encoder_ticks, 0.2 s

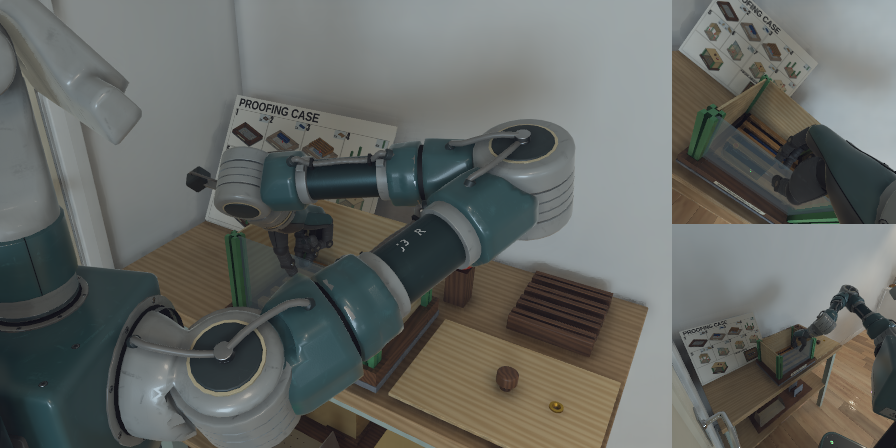R joints 115 47 -105 136 65 -93 108, 447 -115 175, 7 -3 -100, 94 -34 8, 14, tips 15 32 124, 24 61 126, 6 61 125, -10 41 65, -22 40 59. Torso joints 609. Base. Camera -279 -318 662, 86 17 -49, 19 -98 -1
3361,2581,852,3599,2787,987,3277,14,15,32,124,24,61,126,6,61,125,-10,41,65,-22,40,59,609,0,0,2048

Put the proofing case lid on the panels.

3397,2617,885,3594,2835,987,3211,41,15,17,124,24,77,126,6,77,125,-10,41,66,-21,40,59,609,0,0,2048
